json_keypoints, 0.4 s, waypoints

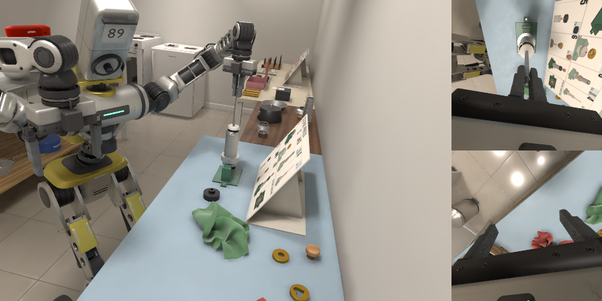R 375 -277 315, 0 0 -100, 0 100 0, 110. L 330 363 344, 0 0 -100, 97 22 0, 9. Base. Camera 955 -539 633, -53 73 -43, 78 62 9
{"right": {"points": [374.5, -276.6, 434.9, 374.5, -341.7, 315.0, 374.7, -211.7, 314.9]}, "left": {"points": [329.2, 362.3, 463.8, 343.6, 365.8, 343.8, 315.5, 359.3, 343.7]}, "base": [0.0, 0.0, 0.000]}

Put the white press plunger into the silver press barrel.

{"right": {"points": [374.4, -276.6, 434.8, 374.5, -341.6, 314.9, 374.7, -211.6, 314.8]}, "left": {"points": [328.8, 362.4, 407.0, 339.2, 364.9, 287.0, 319.2, 360.3, 286.9]}, "base": [-0.2, 0.0, 0.000]}
